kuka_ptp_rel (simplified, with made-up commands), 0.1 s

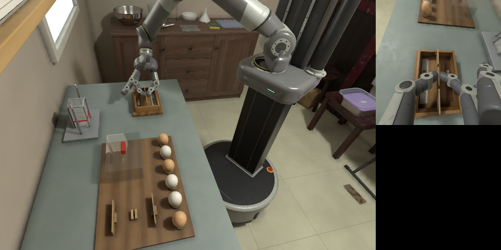R joints 47 53 -21 93 33 84 -93, 449 -381 67, 41 50 -76, 83 -55 9, 0, tips 0 -12 175, 30 102 174, 0 10 177, -30 102 174. Torso joints 794. Base. Camera 940 376 676, -54 -50 -67, -73 68 7

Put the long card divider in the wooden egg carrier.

PTP_REL {A1 0.15, A2 0.41, A3 0.12, A4 -0.14, A5 0.21, A6 -0.23, A7 -0.16}
